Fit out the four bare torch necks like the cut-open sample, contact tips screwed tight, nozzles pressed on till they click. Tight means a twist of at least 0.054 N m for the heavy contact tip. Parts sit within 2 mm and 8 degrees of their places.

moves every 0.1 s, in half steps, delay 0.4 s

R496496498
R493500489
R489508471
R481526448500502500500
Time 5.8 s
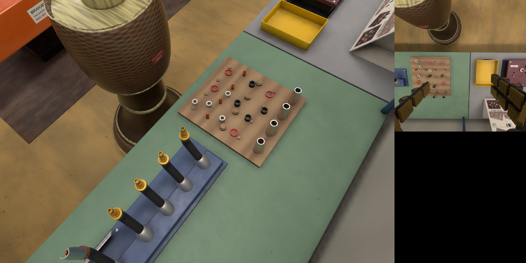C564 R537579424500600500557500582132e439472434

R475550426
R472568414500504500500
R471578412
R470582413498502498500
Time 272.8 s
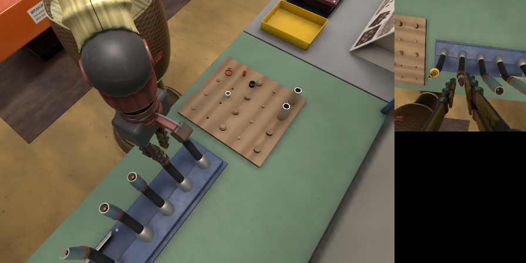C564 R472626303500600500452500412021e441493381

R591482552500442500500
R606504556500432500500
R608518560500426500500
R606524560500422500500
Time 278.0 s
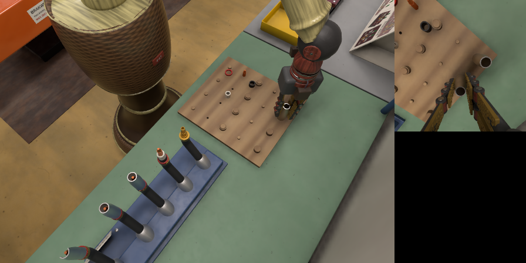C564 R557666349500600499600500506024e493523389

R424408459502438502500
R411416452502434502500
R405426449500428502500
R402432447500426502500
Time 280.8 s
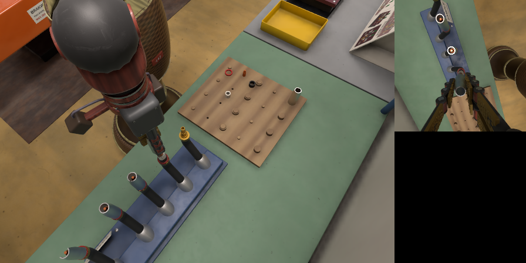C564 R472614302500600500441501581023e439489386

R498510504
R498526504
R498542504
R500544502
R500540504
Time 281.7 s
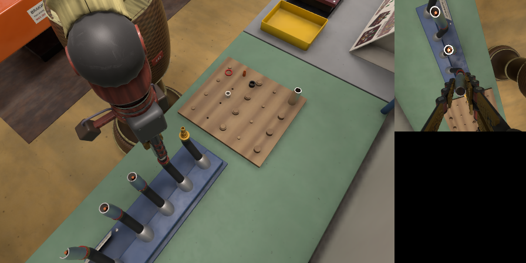C564 R472622302500600500441500581024e440492382

hold
R500498502
R500502502
R500504502
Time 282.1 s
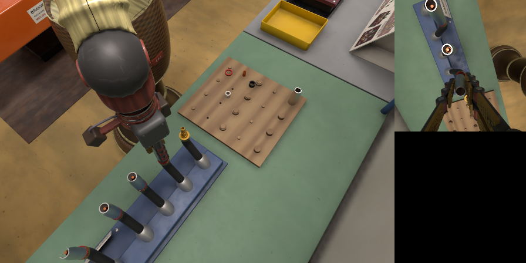C564 R472626302500600499441501581023e441493381

R500506502500500500500
R500508502
R500510504
R500510504500500500500
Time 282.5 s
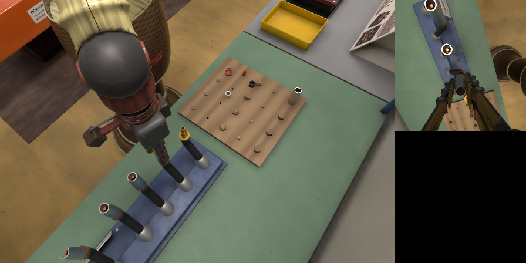C564 R472627302500600500441500581023e441494380

R500510504
R500510504
R498514504
R498516504
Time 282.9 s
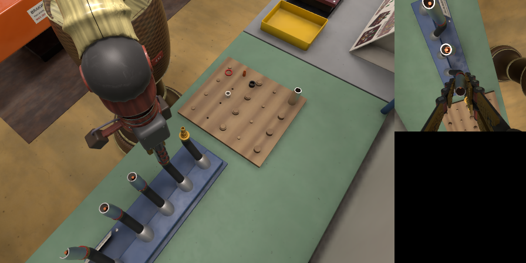C564 R472629302500600500441500581023e442495379

R498520504
R498520504
hold
hold
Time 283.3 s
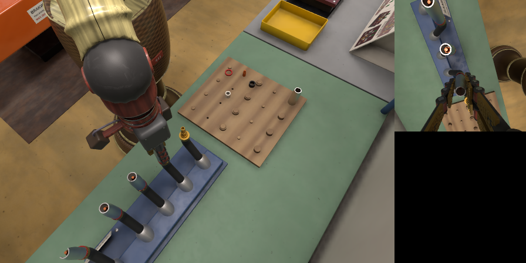C564 R472630302500600500441500581023e442495379

R500502504
R500492502
R500490502
hold
hold
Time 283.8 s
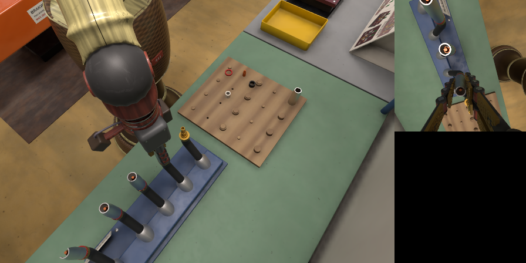C564 R472631302500600500441500581023e442496378

R500494502
R500498502498500500514
R500498502498500500511
hold
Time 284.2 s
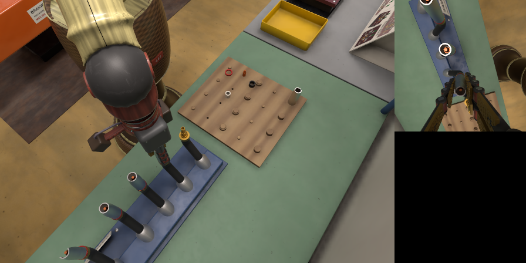C564 R472631302500600500441499581023e442495378

hold
hold
hold
hold
hold
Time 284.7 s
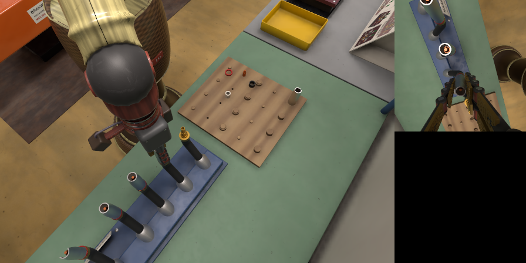C564 R472631302500600500441500581025e442496378

hold
hold
R498474504
R501450506
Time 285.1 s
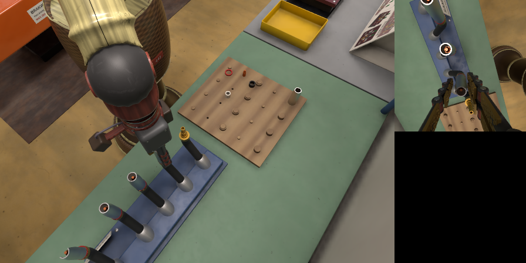C564 R472631302500600500441500581035e442495378

R508426517500494500500
R516424539502488500500
R535454571500484500500
R550496600500482500500
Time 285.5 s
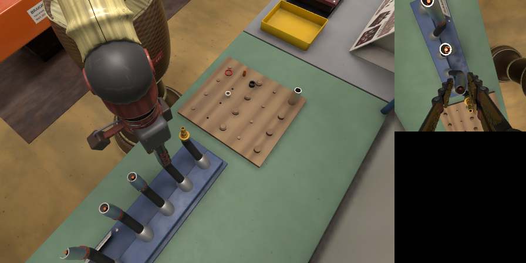C564 R472626302500600499441500581035e441493381

R555526615500480500500
R557532613502480500500
R555538613502478500500
R553540611502478500500
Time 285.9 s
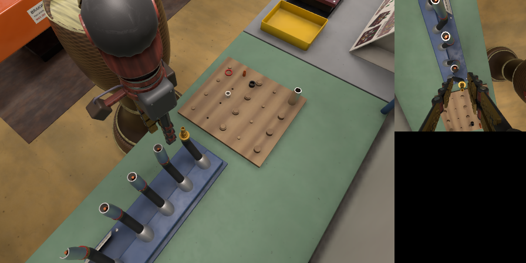C564 R479618316500600499433500574035e441487392

R551542612502476498500
R553544609502476498500
R553548609502476498500
R553552607502476498500
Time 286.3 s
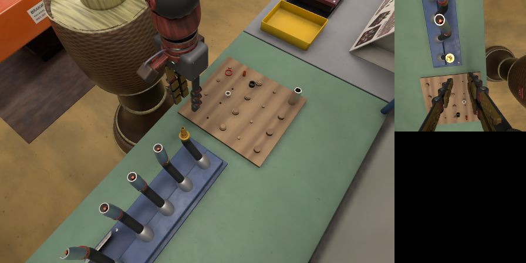C564 R491626339499600499422500563035e445486402

R550554606502478498500
R548558604502480500500
R548562600502480498500
R548566598502480498500
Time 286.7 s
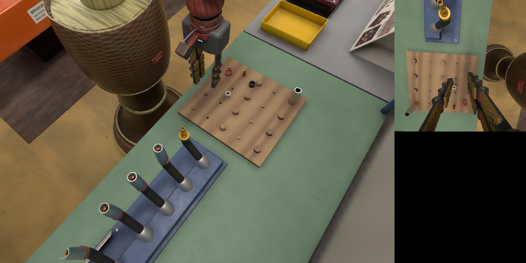C564 R501635359499600499414500551035e449486406

R543570588502482498500
R535574575502486498500
R523564550
R508548525
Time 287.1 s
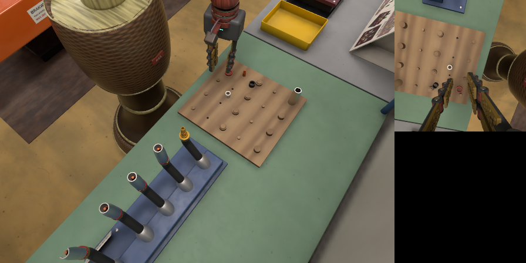C564 R511648380499600499407499537035e460491411

R503524508
R496508502502498498500
hold
hold
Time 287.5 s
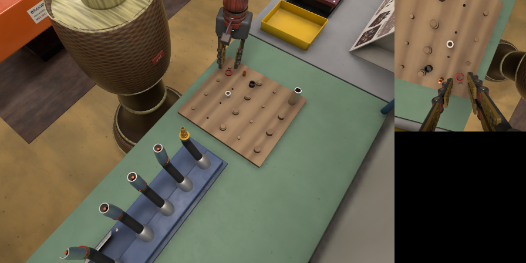C564 R519663394499600499404499530035e474501413

hold
hold
hold
R498498496
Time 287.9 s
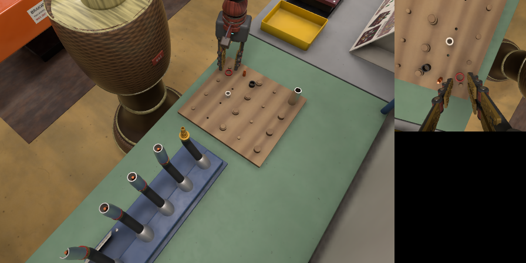C564 R518664395500600500404500529035e475501413

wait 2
R498496500
hold
R498506500
R498522500
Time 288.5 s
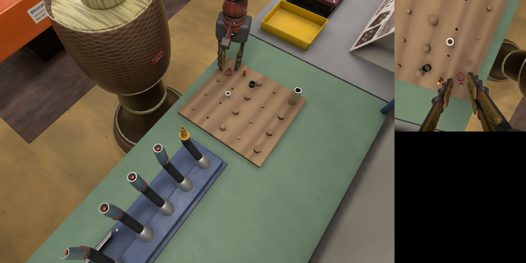C564 R519664394500600500404500529035e475502413

R498532500
R498528500
R498516500
R496506500
hold
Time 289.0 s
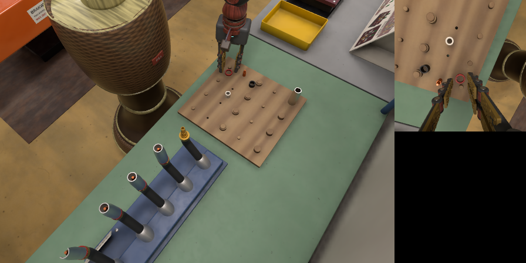C564 R519668394500600500404500529035e477503412

hold
R496498500500500500486
hold
hold
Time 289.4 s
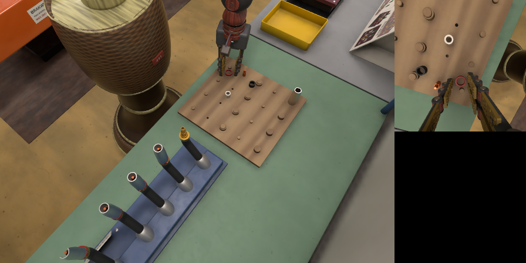C564 R519671394500600500404500529035e479506411

hold
hold
hold
hold
hold
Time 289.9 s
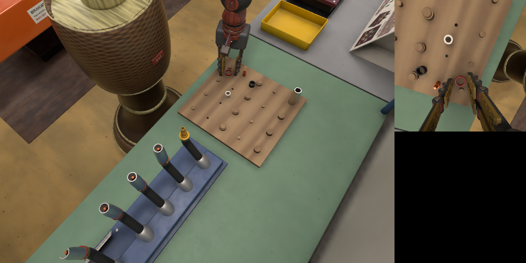C564 R519671394500600500404500529031e479506411

R498496498502500500493
R498496498502500500504
hold
hold
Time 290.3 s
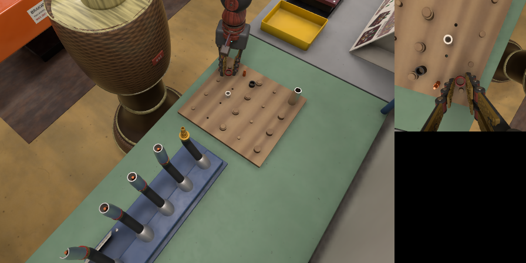C564 R518671394500600500404500529025e479506411

hold
hold
hold
R498476498500506500500
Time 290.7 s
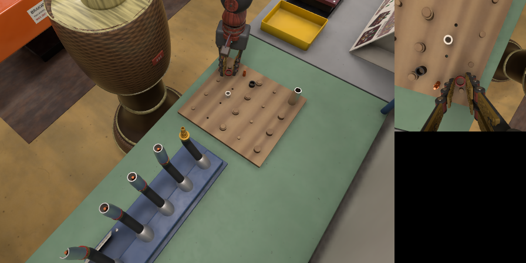C564 R519671394500600500404499529025e479506410

R495452494500512500500
R485426473500514498500
R475414448500516500500
R464414423500518500500
R459422409500518502500
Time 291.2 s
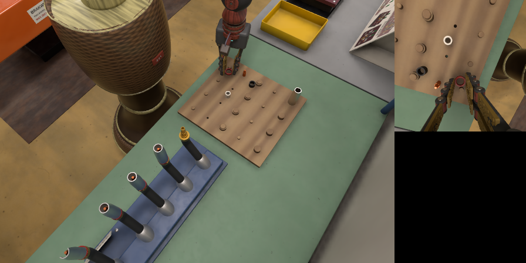C564 R519668394500600500405500531025e478505411

R454430402498520502500
R456434398498522502500
R452440396498522502500
R452442394498520502500
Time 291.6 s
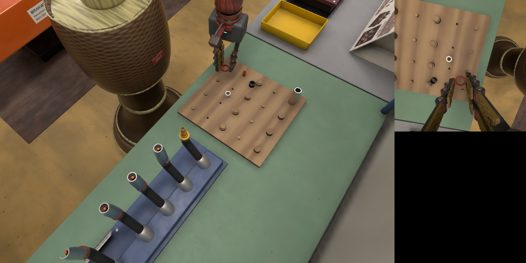C564 R513652382501600501409501543025e466495410

R450446394498520502500
R449448392498520502500
R449452390498518502500
R449456390498516502500
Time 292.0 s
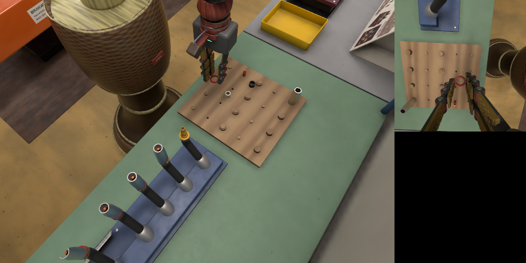C564 R504639361501600501417500556025e454489406

R452464394498516502500
R454474402498514502500
R465490425
R475502452
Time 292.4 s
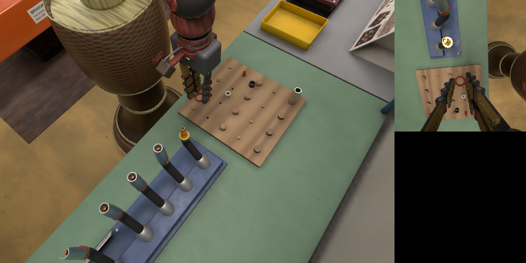C564 R492627335501600501426500568025e446487398

R488504479
hold
hold
hold
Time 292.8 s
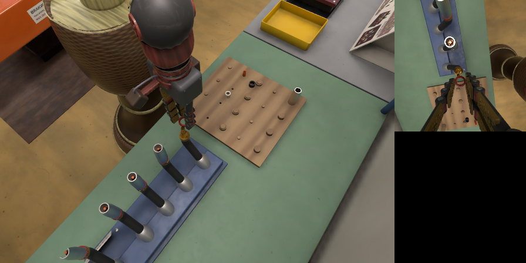C564 R485625319500600501431499572025e445490390

hold
hold
hold
R500496504
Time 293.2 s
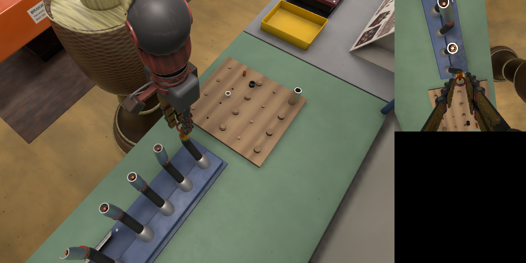C564 R484625318500600500431500572025e445490390

hold
hold
hold
R498516502
R498534504
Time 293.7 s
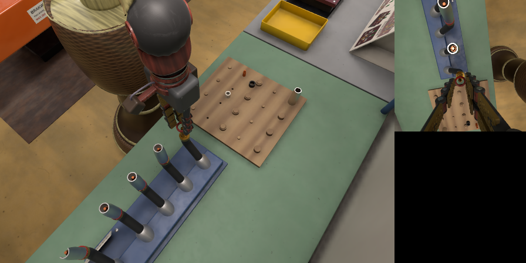C564 R484625318500600500431500572025e445490390

R498544504
R500538502
R500530502
R500518502
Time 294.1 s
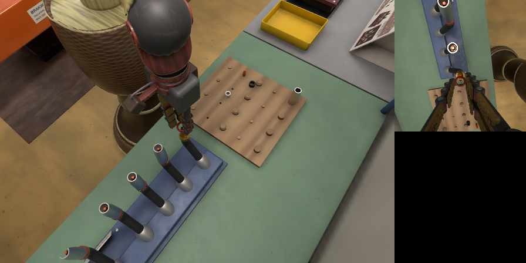C564 R484626318500600500431500572025e445490389

R498508504
hold
hold
hold
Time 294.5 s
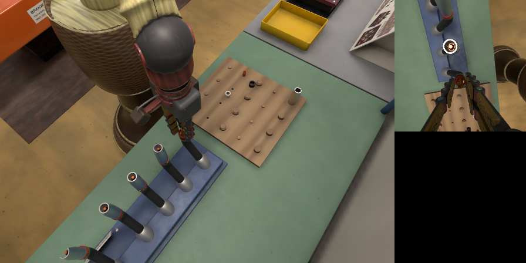C564 R485635318500600500431500572025e447494385

R498498502500500500514
R498498502500500500511
hold
hold
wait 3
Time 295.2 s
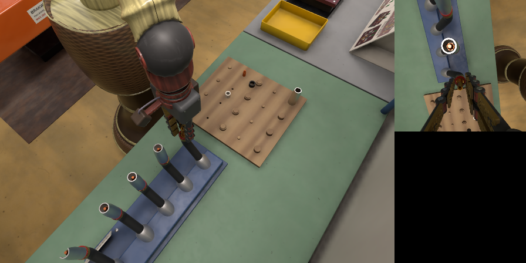C564 R484637318500600500431500572025e448495385

hold
hold
hold
R500474504
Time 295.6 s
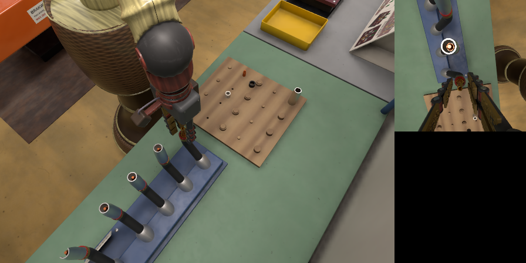C564 R484637318500600500431500572036e448495384

R503450506
R518438524500504500500
R537446549500506500493
R559478573500506500500
R575510589500508500500
R582532597502508500500
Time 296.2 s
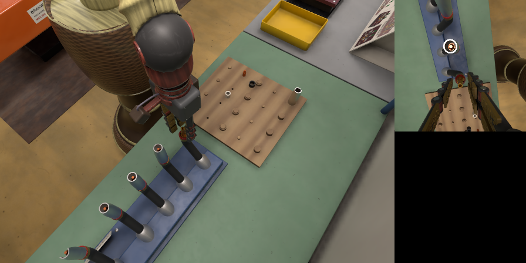C564 R485632319500600500431500572036e447492387

R581538595502508500500
R577542595502510498500
R575546595502510498500
R573548593502510498500
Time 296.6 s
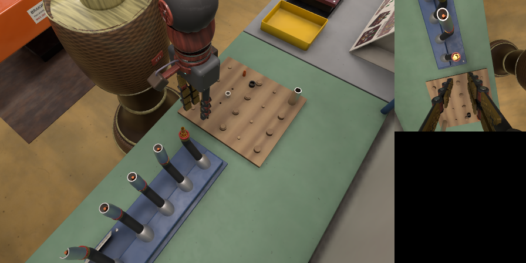C564 R498628335499600499435500576029e451489397

R575552589500508498500
R573560587500508498500
R571564586502508498500
R562570576502508498500
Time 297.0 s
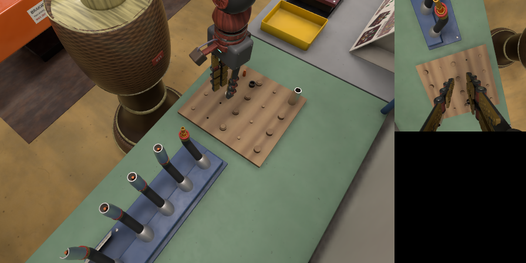C564 R513637352499600500440500580029e459492401

R552572563502506496500
R532564543
R516548521
R503526508502500498500
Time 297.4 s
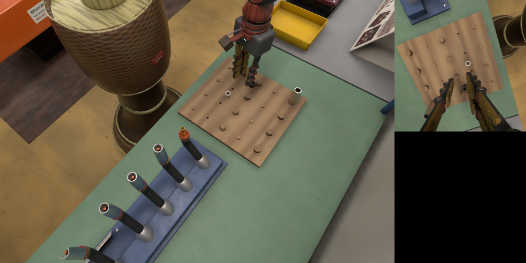C564 R529649371498600499445500584029e473498405

hold
hold
hold
hold
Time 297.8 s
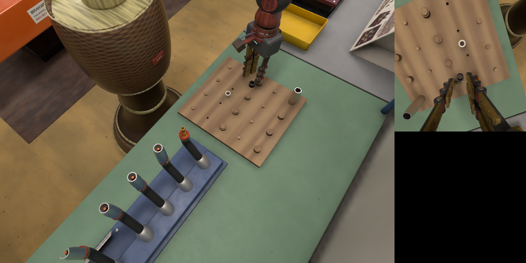C564 R537663380499600500447500585029e483507406

hold
R498498498
R498498496
hold
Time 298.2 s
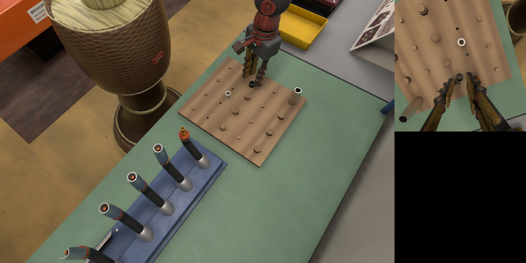C564 R537664381500600500447500585029e484508406

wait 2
R496512500
R498526500
R498530500
R500520498
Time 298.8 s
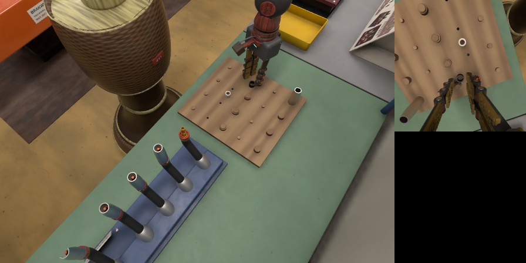C564 R537664380500600500447500585029e484508405

R496508500
R496500500
hold
R498496500500500500486
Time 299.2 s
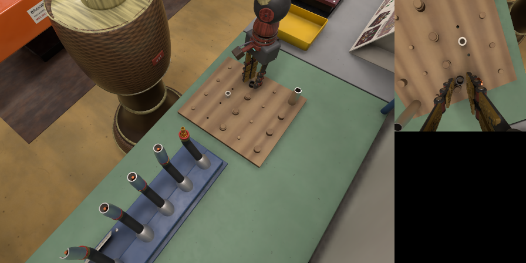C564 R538669380500600500447500585029e486511404

hold
hold
hold
hold
